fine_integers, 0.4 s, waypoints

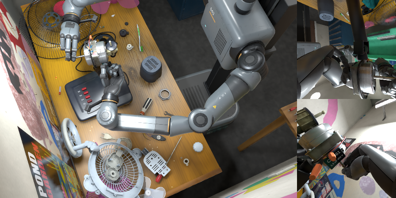R 730 -35 397, 34 75 -57, 11 57 81, 1, tips 17 39 123, 24 55 124, 6 56 124, -14 43 56. L 610 13 380, 0 -82 57, 69 41 60, 0, tips 17 -39 107, 24 -50 109, 6 -44 69, -13 -41 61. Base. Camera 675 587 1384, -16 -35 -93, -94 33 4
73042,-3492,39700,3728,25512,12894,57,1701,3872,12285,2423,5528,12437,560,5630,12384,-1358,4307,5631,60969,1260,38024,9167,3662,-6990,0,1737,-3878,10704,2424,-5049,10870,560,-4372,6868,-1327,-4078,6124,0,0,0

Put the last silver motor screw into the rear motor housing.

72891,-3542,39685,3743,25549,12899,0,2173,6492,11076,2326,3753,11625,560,4343,11764,-1348,4311,5623,61236,1219,37963,9161,3653,-6987,53,1837,-3878,10704,2429,-4797,10675,560,-4370,6974,-1339,-4071,6172,0,1,0
